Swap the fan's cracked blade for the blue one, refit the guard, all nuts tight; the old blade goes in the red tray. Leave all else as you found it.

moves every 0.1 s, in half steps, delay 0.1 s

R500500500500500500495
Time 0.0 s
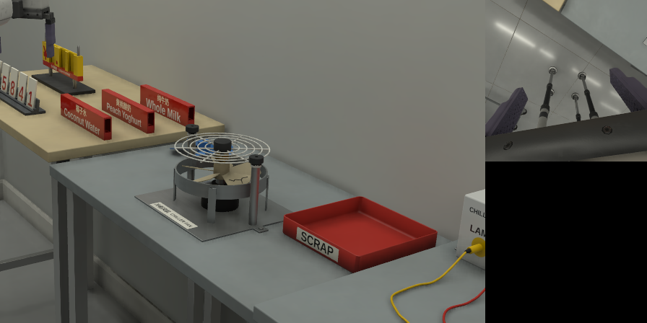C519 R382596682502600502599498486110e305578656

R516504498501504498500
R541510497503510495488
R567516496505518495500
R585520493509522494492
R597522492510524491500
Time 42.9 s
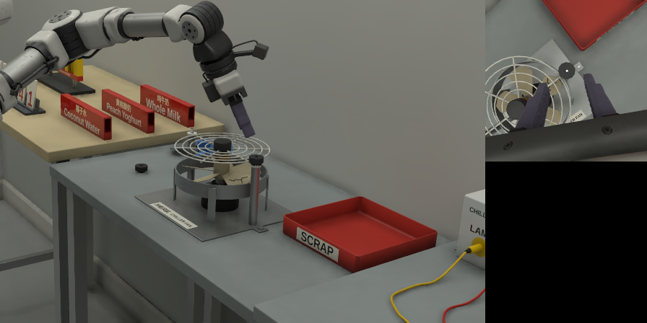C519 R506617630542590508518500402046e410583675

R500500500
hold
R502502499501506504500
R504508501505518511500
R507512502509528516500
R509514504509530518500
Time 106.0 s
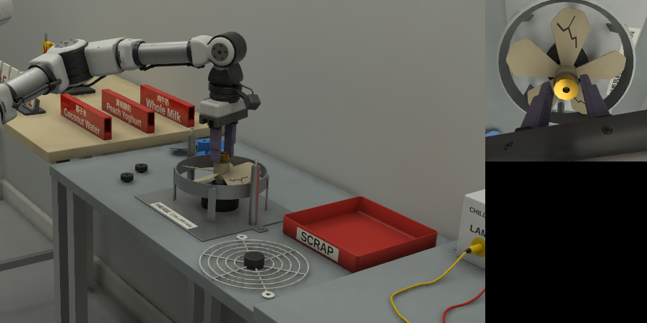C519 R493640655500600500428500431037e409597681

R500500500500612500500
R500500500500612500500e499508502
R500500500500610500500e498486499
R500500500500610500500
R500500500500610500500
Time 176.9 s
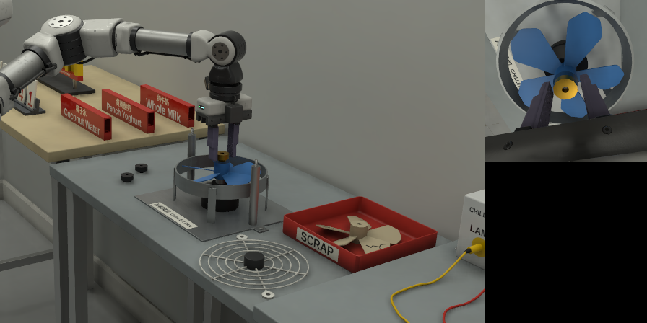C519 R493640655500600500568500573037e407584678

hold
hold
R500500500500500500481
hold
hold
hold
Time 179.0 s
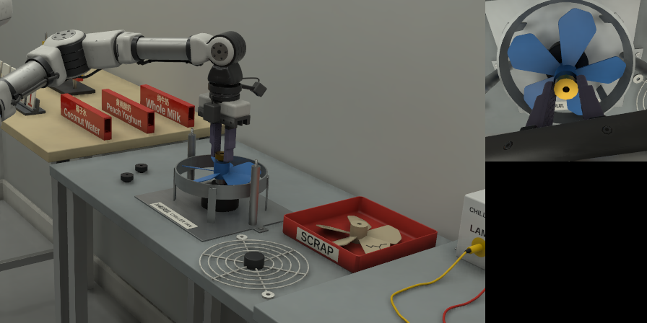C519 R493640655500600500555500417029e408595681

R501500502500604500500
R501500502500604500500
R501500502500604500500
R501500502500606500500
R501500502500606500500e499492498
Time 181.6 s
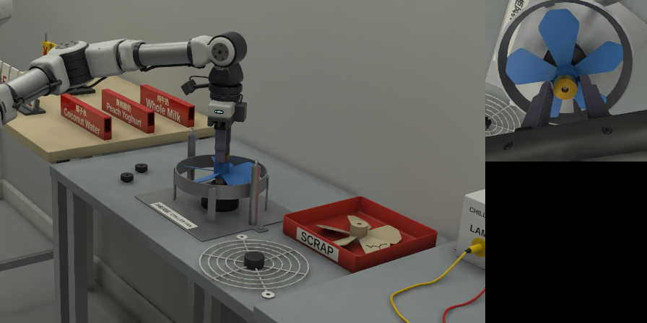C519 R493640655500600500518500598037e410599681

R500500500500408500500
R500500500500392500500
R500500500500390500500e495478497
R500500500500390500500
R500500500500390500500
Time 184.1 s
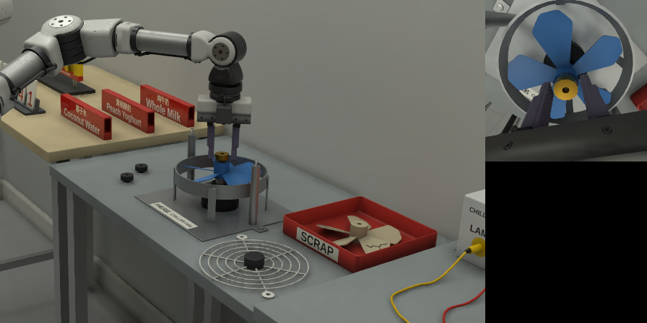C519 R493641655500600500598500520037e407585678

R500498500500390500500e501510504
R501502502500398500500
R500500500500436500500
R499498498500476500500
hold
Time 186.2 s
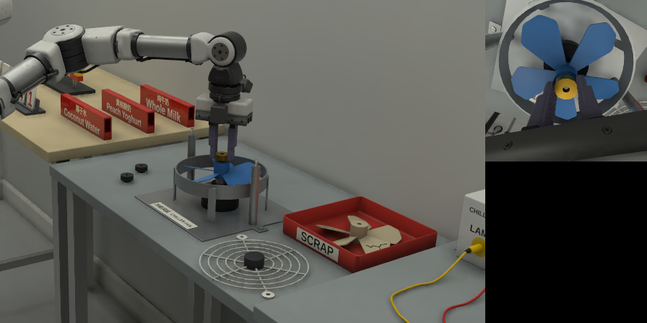C519 R493640655500600500588500453027e408592680

R501502502500604500500
R501502502500604500500e504526505
R501502502500604500500
R501502502500604500500
R501502502500604500500
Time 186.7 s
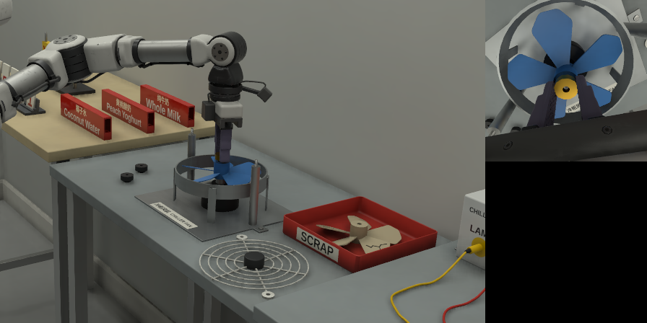C519 R493640655500600500511500401027e409597681

R501502502500604500500
R501502502500604500500e500498500
R501502502500604500500e498488499
R501502502500604500500
R501502502500604500500
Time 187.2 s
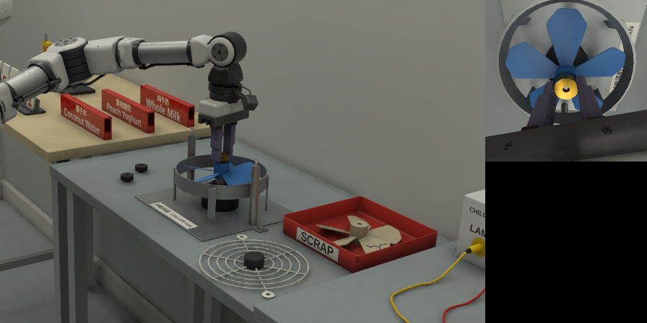C519 R493640655500600500424500435027e409598681

R501502502500604500500
R501502502500604500500
R501502502500604500500e498486499
R501502502500604500500
R501502502500602500500
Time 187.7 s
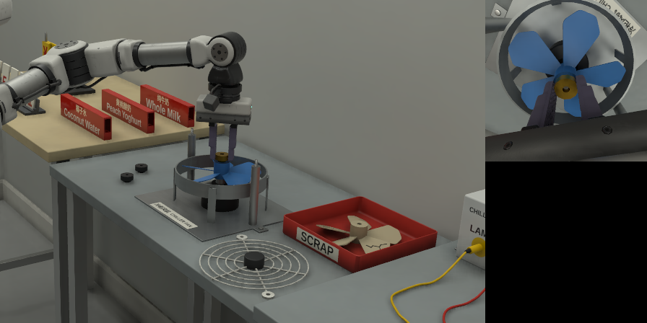C519 R493640655500600500404500527027e409598681

R501502502500588500500
R501502502500572500500
R501502502500556500500
R501502502500544500500
R500502500501528502500
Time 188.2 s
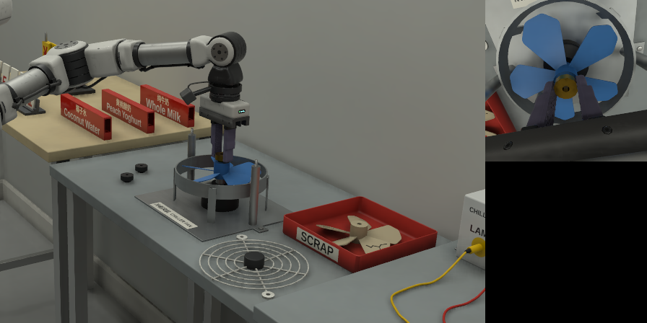C519 R493640655500600500441501581028e410600682

hold
hold
R498502501500504500518
hold
hold
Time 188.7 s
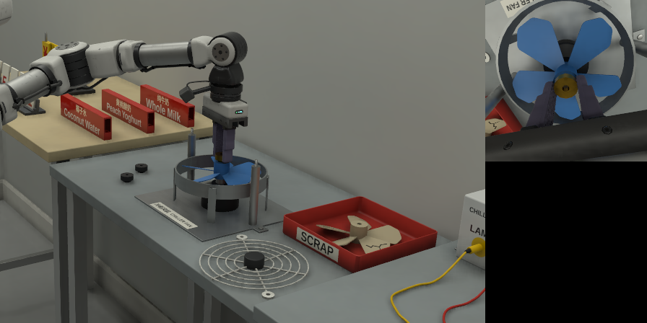C519 R493640655500600500448500585034e410600681

hold
R499496498500500500500
R501478498500498500500e496472495
R502460499501494498500e492452492
R501454498501480496500e492454492
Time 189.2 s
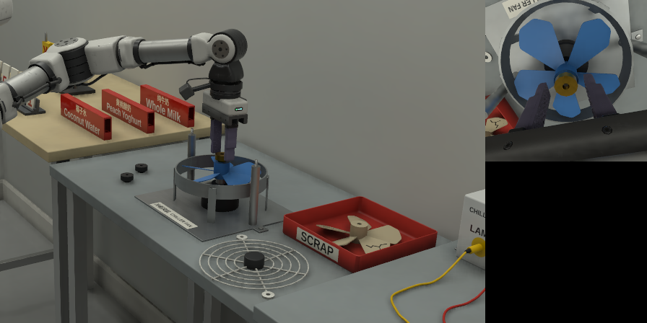C519 R493636655500600500447500585046e409595680

R503456495498468494500
R504458491498464494500
R505460486498464494500
R504464476496462495500
R506470469496462495500
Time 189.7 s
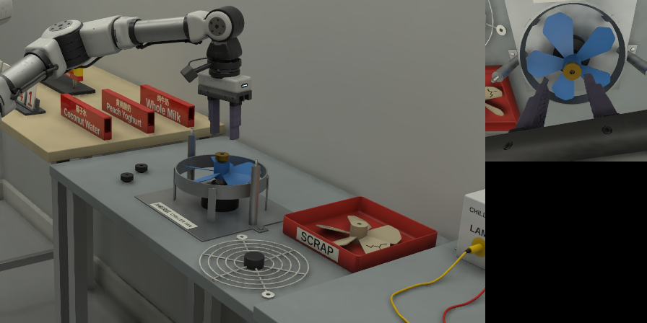C519 R494625651506600500422505563046e408587678

R507478463496464495500e508494492
R508486461496464493500e509498494
R509494458496464493500e509494494
R509498456496464493500
R507502457496464495500
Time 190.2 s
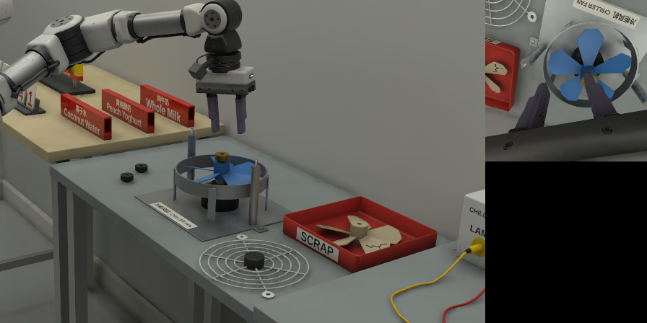C519 R496622641512599499406512532046e410585676

R509506458495462495500
R509510458494462493500
R507512459494464493500
R508512461492464494500
R508514461492464494500e513508494
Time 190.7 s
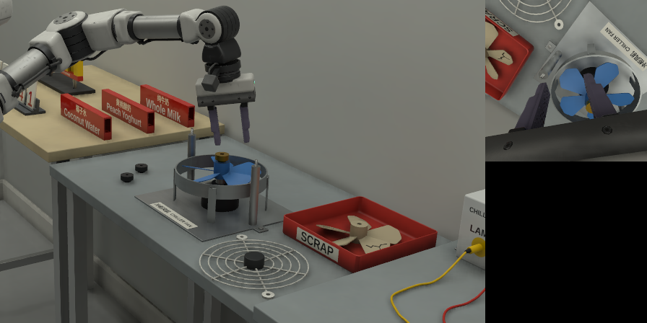C519 R499624629518598499402518497046e413583674

R507516459492464494500e515510494
R507516459492464494500e514506492
R508516461492464494500
R508518461490464494500e517516495
R508518462490464494500e522530498
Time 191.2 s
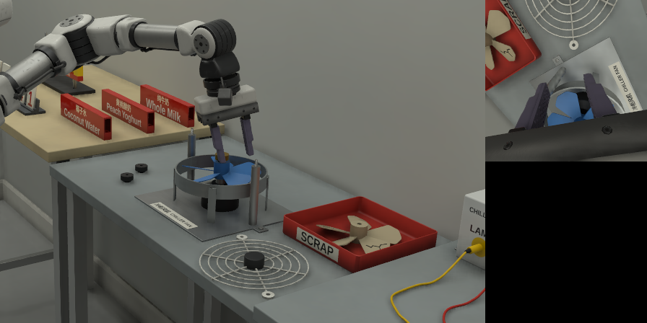C519 R501629618523597499410521463046e417585672

R507520463490464494500e519522495
R508520461490464494500e516508491
R507520463490464494500
R508520462488466495500
R507522463488466495500
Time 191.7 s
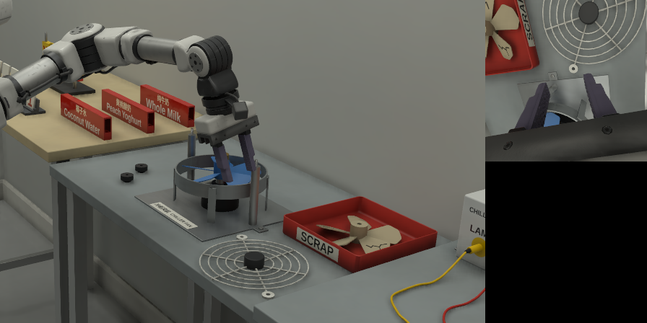C519 R503634608529596498428520433046e422588670

R507522463488464493500
R507520463488464493500
R509522464488466495500
R508522462488466495500
R507524463486466493500
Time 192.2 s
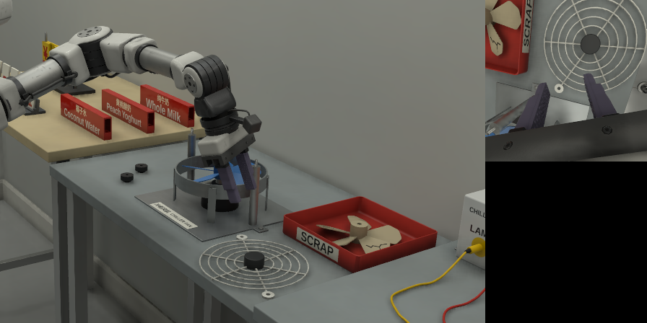C519 R505640598534594499455515412046e427589666

R507522465486466493500
R507522465486466495500
R507524465486466493500
R507524465484466494500
R506522469484468496500
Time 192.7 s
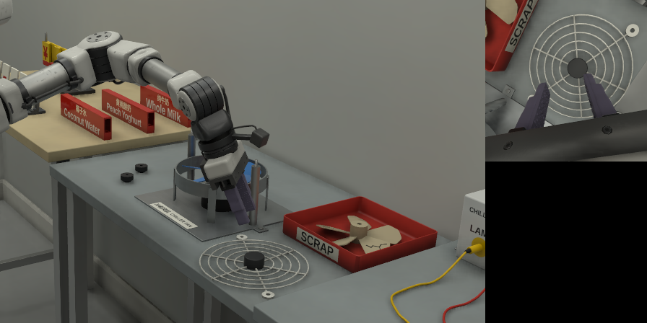C519 R507647588540591498487504401046e431591662

R502514479491480496500
R500504494498494499500
hold
R500500500
R502504499
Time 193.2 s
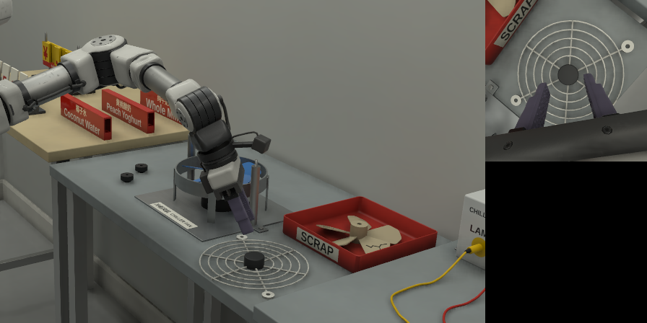C519 R508648586542591498495500400046e433592660

R508518500
R516536500
R518550499
R518554499
R510546499
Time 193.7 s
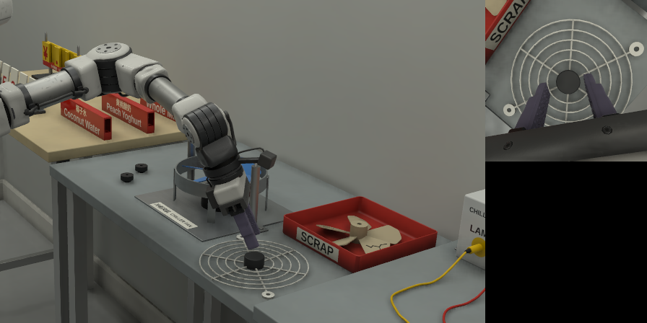C519 R512658586542591498495500400046e436597659

R504536499
R500524500
R501514502
R501506502
R500502500
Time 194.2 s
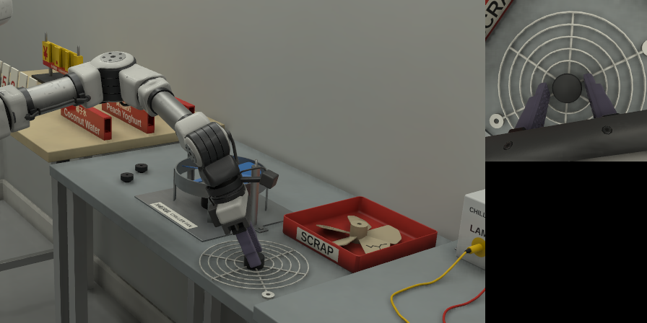C519 R512664586542591498495500400046e437600659

hold
R500500500500500500480
hold
hold
hold
hold
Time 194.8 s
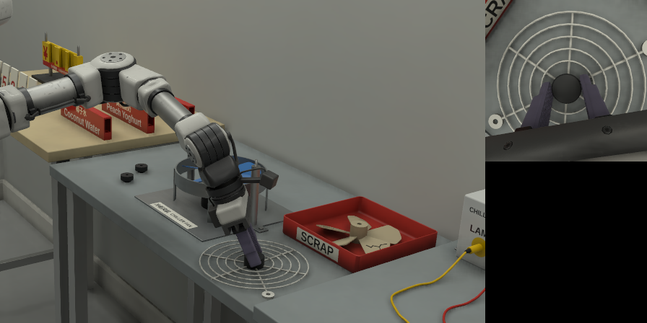C519 R512664586542591498495500400036e437600659

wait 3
R500484500
R500464500500498500500
R500438500500494500500
R498416501500490500500
R497400505501488502500
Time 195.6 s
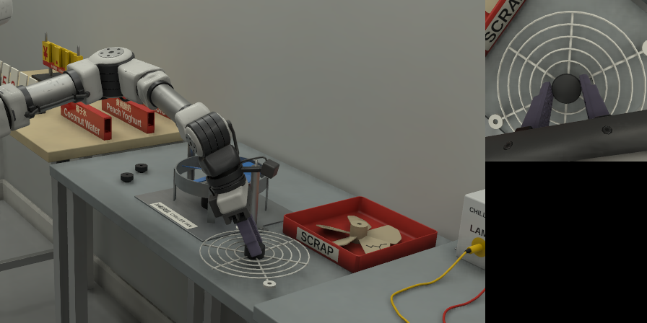C519 R512655586542591499498500400036e435594658

R495396514501488502500
R491402536500486500500e475462509
R487412558500486500500e471492529
R482428579500486500500e463500541
R477444591500486500500
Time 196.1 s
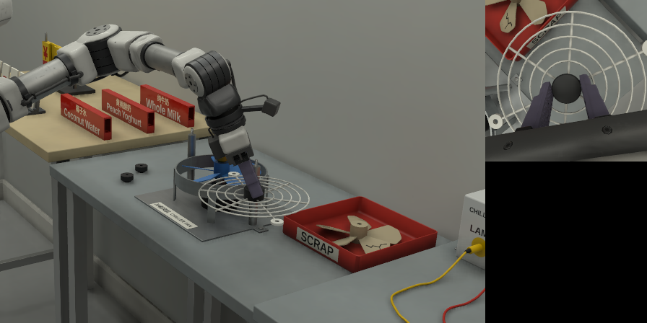C519 R510629595541591504510500401036e428587663

R475458598501486502500
R474466602501486502500
R475474606500486500500
R475480606500486500500
R473490607500486500500
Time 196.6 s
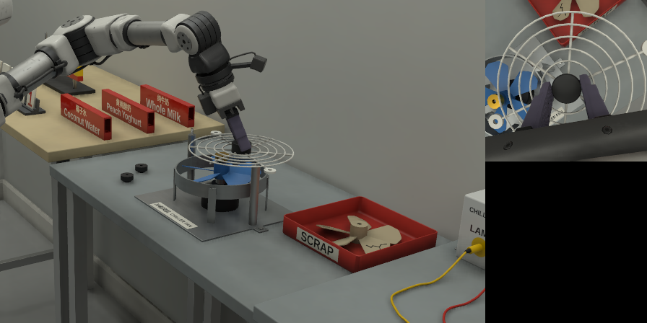C519 R502619623540591509523500403036e411584675

R473496607500488500500
R473506607502488499500
R475516600502486499500e446522531
R482530578500488500500
R489538551500492500500
